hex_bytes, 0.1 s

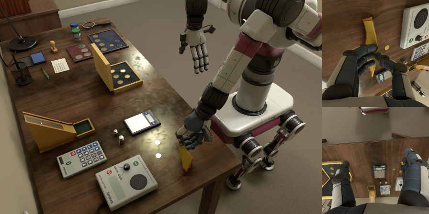R 125 640 944, 0 100 0, 49 0 -87, 126, tips 0 -75 145, 23 74 147, 0 74 147, -23 74 147. L 87 802 634, -38 92 -9, -90 -39 -21, 0, tips 0 8 143, 23 -7 145, 0 -9 146, -23 -7 145. Camera 889, 0 70 72, 100 0 0

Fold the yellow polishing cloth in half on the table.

8008008008008008000008008008008008008008008008008008008007FA85A84B72A7FF800FFC800800800800800800800800800800800800
